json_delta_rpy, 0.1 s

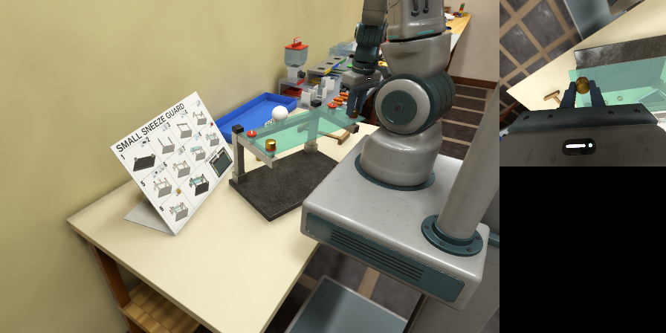R 246 -238 242, 4 -1 -100, 38 92 1, 25. Base. Camera -33 638 630, 51 -65 -56, -80 -61 -2

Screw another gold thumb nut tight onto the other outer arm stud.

{"arm": {"grip": 0.00}}
